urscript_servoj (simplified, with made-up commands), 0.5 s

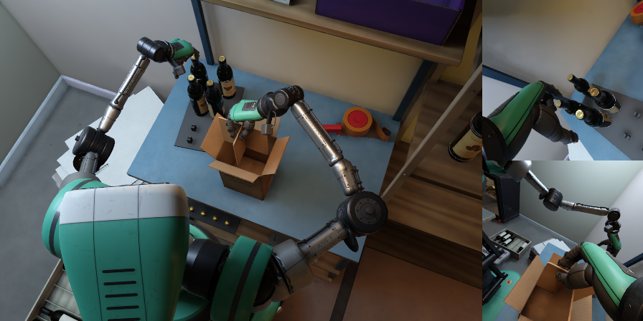R joints 84 43 -77 97 123 -72 -34, 397 -28 411, -25 10 -96, 1 99 11, 0, tips 15 40 124, 24 54 125, 6 53 126, -10 43 56, -22 42 51. L joints 52 32 -30 74 44 -74 -7, 634 264 310, 3 11 -99, -93 36 1, 58, tips 16 3 124, 15 -94 125, 6 -44 75, -10 -41 66, -21 -39 60. Torso joints 423. Base. Camera -61 -300 1448, 34 21 -92, 36 -93 -8
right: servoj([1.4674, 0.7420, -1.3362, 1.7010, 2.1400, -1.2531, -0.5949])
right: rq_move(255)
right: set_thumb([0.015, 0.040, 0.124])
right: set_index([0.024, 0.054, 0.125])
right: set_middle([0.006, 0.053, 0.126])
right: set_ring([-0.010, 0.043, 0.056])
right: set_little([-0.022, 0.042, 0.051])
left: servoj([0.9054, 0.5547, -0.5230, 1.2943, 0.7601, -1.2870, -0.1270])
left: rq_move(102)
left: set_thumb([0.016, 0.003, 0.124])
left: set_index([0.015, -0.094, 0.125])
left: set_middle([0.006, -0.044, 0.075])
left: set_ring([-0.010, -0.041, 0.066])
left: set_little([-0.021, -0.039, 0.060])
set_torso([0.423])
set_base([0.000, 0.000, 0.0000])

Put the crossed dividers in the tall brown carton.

right: servoj([1.3710, 0.7548, -1.3588, 1.7151, 2.0814, -1.1817, -0.6545])
right: set_thumb([0.015, 0.050, 0.121])
right: set_index([0.023, 0.049, 0.123])
right: set_middle([0.006, 0.047, 0.122])
right: set_ring([-0.010, 0.042, 0.056])
right: set_little([-0.021, 0.042, 0.051])
left: servoj([0.8970, 0.5523, -0.5245, 1.2879, 0.7570, -1.2734, -0.1297])
left: rq_move(158)
left: set_thumb([0.016, -0.011, 0.124])
left: set_index([0.015, -0.080, 0.125])
left: set_middle([0.006, -0.044, 0.074])
left: set_little([-0.021, -0.040, 0.059])
set_base([0.000, 0.000, -0.0001])
